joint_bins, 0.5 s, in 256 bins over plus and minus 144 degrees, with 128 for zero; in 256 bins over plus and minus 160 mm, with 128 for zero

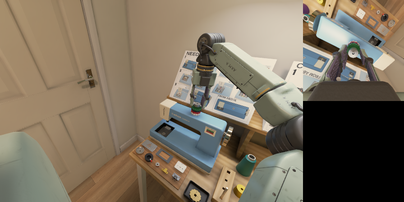R joints 17 112 -71 73 -73 113 33, 725 218 305, 0 0 -100, -52 86 0, 36. Torso joints 575. Base. Camera 224 60 590, 65 57 -50, 66 -75 0

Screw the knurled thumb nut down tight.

128 129 127 128 129 127 73 77 128 128 128 128
